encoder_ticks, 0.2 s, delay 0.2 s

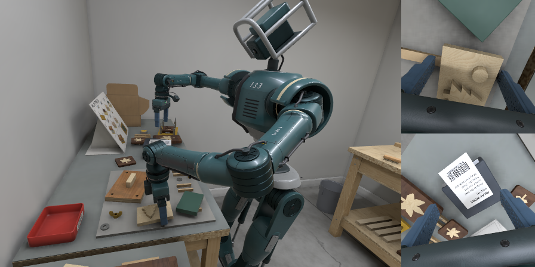R joints 94 72 -92 114 -89 92 -106, 399 -331 190, -1 -1 -100, 51 86 -1, 90. L joints 70 35 -89 93 -102 83 -121, 445 146 29, -10 -1 -99, -1 100 -1, 92. Torso joints 470. Base. Camera 515 732 498, -28 -91 -32, -96 27 7
3116,2865,1001,3351,1041,3091,836,90,2841,2448,1033,3104,890,2988,667,92,470,0,0,2048

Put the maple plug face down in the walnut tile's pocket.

3116,2865,1001,3351,1041,3091,836,90,2841,2447,1033,3104,891,2988,667,65,470,0,0,2048
